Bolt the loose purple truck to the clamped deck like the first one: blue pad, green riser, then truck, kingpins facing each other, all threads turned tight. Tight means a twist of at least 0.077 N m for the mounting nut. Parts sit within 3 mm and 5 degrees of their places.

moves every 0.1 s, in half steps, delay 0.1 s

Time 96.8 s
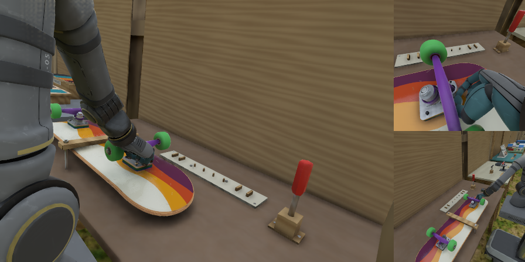C517 R468572398475580554596526507000t515533589i516543591m506537555e459480307

Ri500498499
hold
Ri500497499
R508498497t500501500i500499500m499500501
R518496492i500499500m499500502
R529488486
R525486487i500498499m500500502
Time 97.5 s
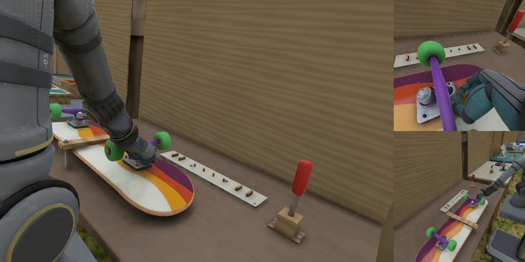C517 R470572397475580554596526506000t515533590i516543591m505537555e459480307

R514488493
hold
Rm500500501
hold
R504496499
R511482494
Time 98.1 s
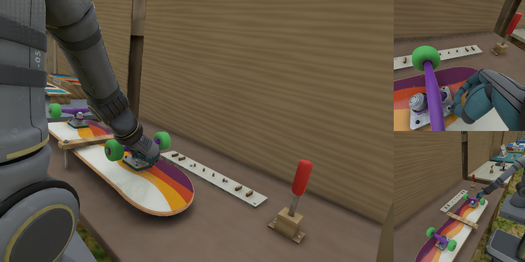C517 R472570396475580554596526507000t515533590i516543591m505537557e458480304

R516464492
R514440493
R509426495
R503426497
R501440497
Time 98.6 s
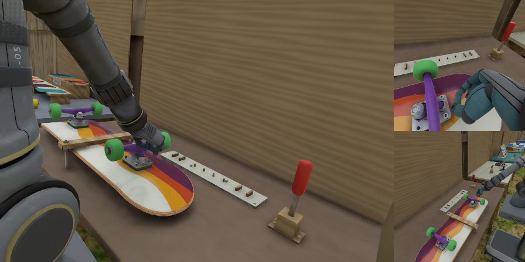C517 R474560394475580554596526506000t515533590i516543591m505537557e456480297

R502464499
hold
hold
R503498501
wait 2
B501506500
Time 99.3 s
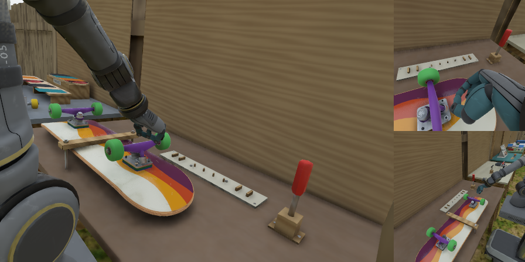C517 R474554394475580554596526507000t515533590i516543591m505537557e455480293

B503518500
B505534500
B507547500
B508555500
B509556500
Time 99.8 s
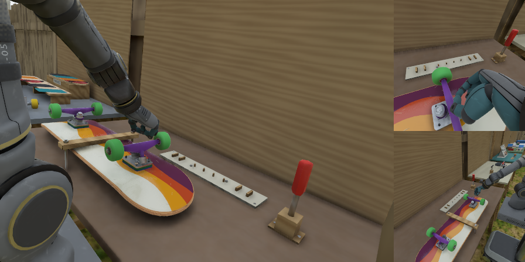C517 R467554404474580555596526507000t515533590i516543591m505537557e447480303

B508552500
B506542500
B504529500
hold
B501503500
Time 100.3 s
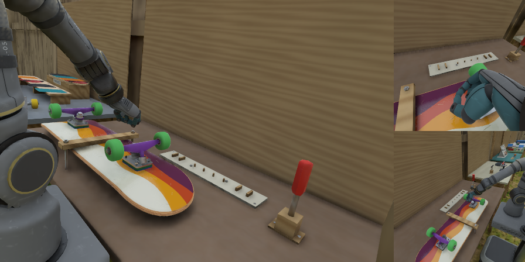C517 R451554424475580554596526506000t515533590i516543591m505537557e432480322

hold
B500502500
B500503500
B501505500
B501505500
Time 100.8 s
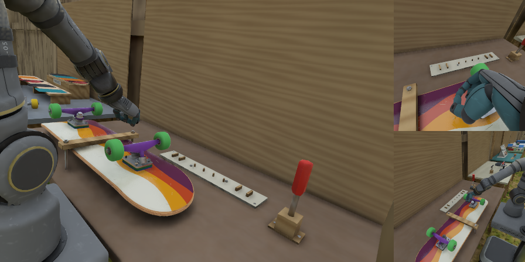C517 R450554425475580554596526507000t515533590i516543591m505537557e431480323

B501506500
B501507500
B501508500
B501508500
B501509500
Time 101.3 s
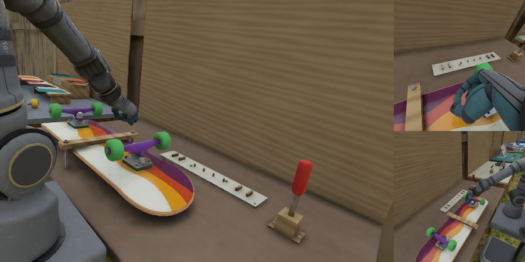C517 R448554427475580554596526507000t515533590i516543591m505537557e429480326

B502509500
B502510500
B502510500
B501511500
B501511500
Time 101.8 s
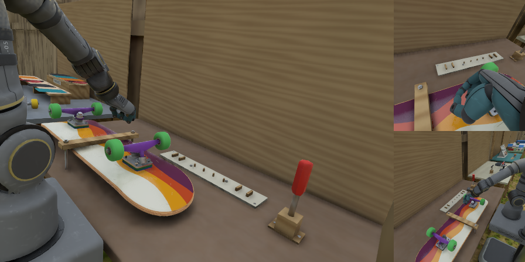C517 R445554431475580554596526507000t515533590i516543591m505537557e426480330

B502511500
B502511500
B502511500
B501511500
B502511500
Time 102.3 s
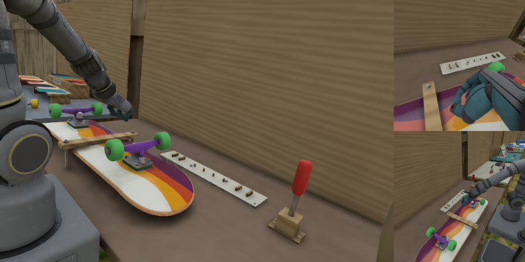C517 R442554436475580554596526507000t515533590i516543591m505537557e423480334

B502510500
B502510500
B501510500
B501510500
B501509500
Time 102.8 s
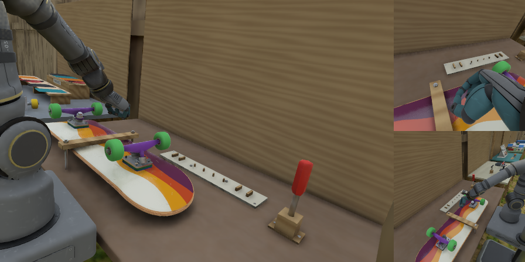C517 R438554440475580554596526507000t515533590i516543591m505537557e419480339

B501508500
B501507500
B501506500
B501506500
B501505500
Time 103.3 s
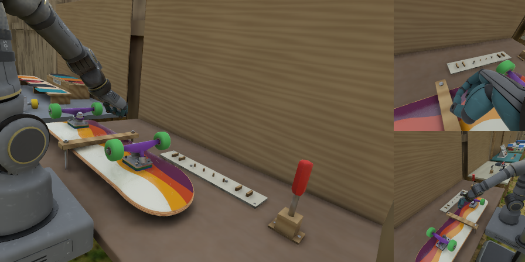C517 R436554443475580554596526507000t515533590i516543591m505537557e417480342

B501504500
B501503500
hold
B500501500
hold
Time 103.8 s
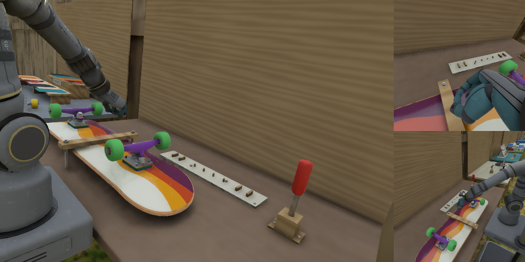C517 R435554445475580554596526507000t515533590i516543591m505537557e416480344

hold
hold
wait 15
R534512505494480496500
R567526511487462492500
R599538516483444489500
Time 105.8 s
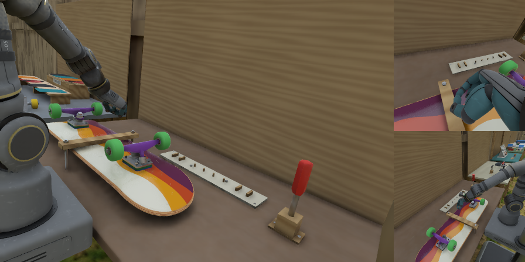C517 R435554445474581553596526508000t515533590i516543591m505537557e416480344

R612544518482436485500
R617544521483434481500
R619544520484432478500
R621546519485432476500
R623548519489428474500
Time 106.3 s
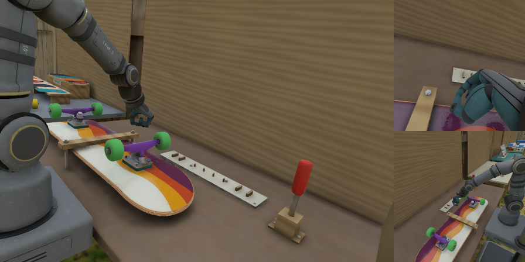C517 R457564448465589528586520546000t515533590i516543591m505537557e424480358

R623550519490426472500
R623550519492426471500
R623552519496426470500
R623552519498428471500
R622552517502428470500
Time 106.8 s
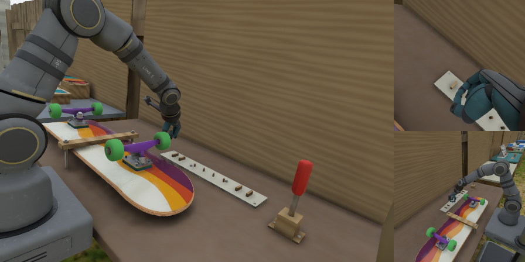C517 R483575452475597503554511583000t515533590i516543591m505537557e441488374

R622550515505430471500
R615548513507434472500
R603544511509442476500
R575532508506458481500
R542516505504476488500
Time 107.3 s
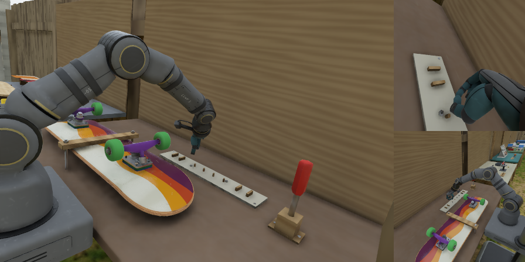C517 R509586455495600498509502600000t515533590i516543591m505537557e462505379

hold
hold
hold
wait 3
R498498501
hold
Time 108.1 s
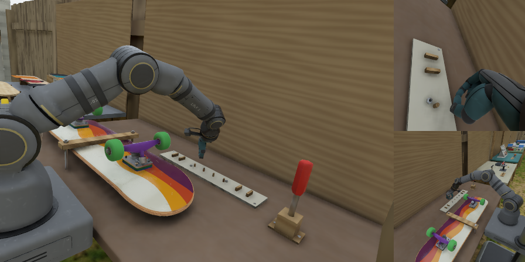C517 R514588456500600500498500600000t515533590i516543591m505537557e466510379

hold
hold
R497500499
R486506490501502502500t499500500i500500499m500500501
R474514481501504502500t499496501i499506500m500500502
R465520472t500491501i499511500
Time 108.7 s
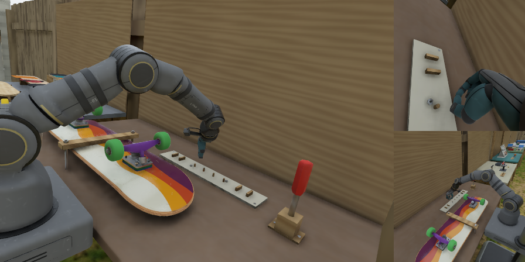C517 R513588455500600500499500600000t515533590i516543591m505537557e466510379

R464522470500504500500t500491502i499512501m500500502
R471522476500504500500t500493501m500500502
R481522483t500497500m500500504
R489522493m500500503
R495520498
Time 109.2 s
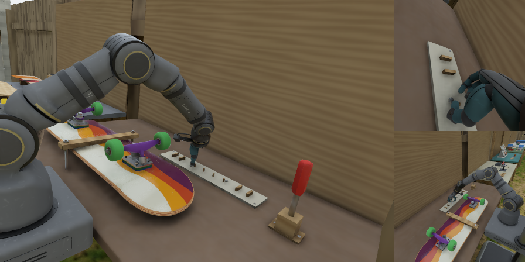C517 R507592450500600500502500600010t514523591i515556592m505537561e464505375

hold
R502506499
hold
hold
hold
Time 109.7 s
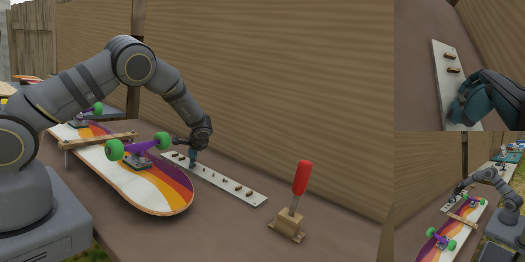C517 R506595450500600500502500600011t514523591i515556592m505537562e465506375

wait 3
R501500497
hold
hold
R500500500
hold
hold
R500498500500502500500t500505500i500495500
hold
R500498500i500495500
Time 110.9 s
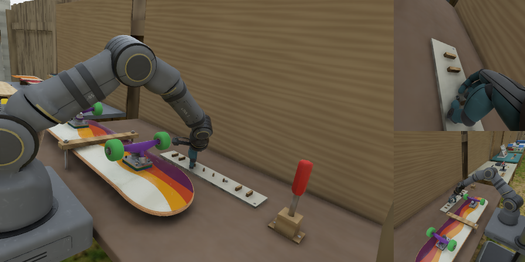C517 R506595450500600500502500600007t514525591i515554592m505537562e465506375

Ri500495500
Ri501495500
Rt500501500i501494500
Rt500503500i501494500
Rt500500499i500499499
